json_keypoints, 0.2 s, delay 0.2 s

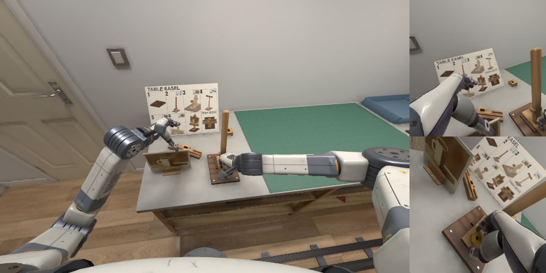R 465 -86 43, 0 0 -100, 89 47 0, 24, tips 15 19 124, 15 75 126, 6 43 74, -10 40 66, -22 39 59. L 519 126 225, 27 -48 -84, -96 -10 -25, 96, tips 15 12 123, 21 -106 124, 4 -106 125, -13 -107 122, -28 -104 102. Base. Camera 130 2 629, 69 1 -72, 2 -100 0
{"right": {"points": [465.5, -86.3, 163.4, 445.4, -96.6, 43.5, 484.8, -75.9, 43.3], "thumb": [15.0, 19.5, 124.4], "index": [15.3, 74.6, 125.6], "middle": [5.9, 43.3, 74.0], "ring": [-10.3, 39.9, 66.3], "little": [-21.5, 38.8, 59.2]}, "left": {"points": [486.3, 182.9, 325.1, 462.8, 120.1, 210.0, 574.4, 131.5, 239.3], "thumb": [15.0, 12.0, 123.1], "index": [21.1, -105.7, 124.2], "middle": [4.0, -106.2, 125.3], "ring": [-12.6, -106.9, 121.5], "little": [-28.2, -104.4, 102.2]}, "base": [0.0, 0.0, 0.000]}

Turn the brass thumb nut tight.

{"right": {"points": [457.9, -93.1, 165.6, 438.2, -103.2, 45.6, 477.2, -82.8, 45.5], "thumb": [14.6, 19.6, 124.4], "index": [15.3, 74.6, 125.7], "middle": [5.8, 43.5, 73.6], "ring": [-10.4, 40.0, 65.9], "little": [-20.6, 38.9, 58.4]}, "left": {"points": [486.0, 182.6, 325.0, 462.5, 119.8, 209.8, 574.1, 131.3, 239.2]}, "base": [0.0, 0.2, 0.000]}
